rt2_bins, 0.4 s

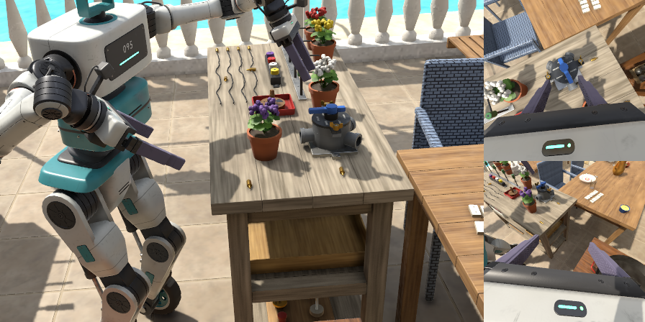R 457 -401 343, 39 64 -66, 81 -58 -9, 128. L 567 292 240, 45 5 -89, 11 -99 0, 70. Base. Camera 1027 -1328 932, -34 79 -51, 93 36 -5

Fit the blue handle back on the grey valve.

1 128 128 128 128 128 128 0 128 128 128 128 128 128 115 128 128 128
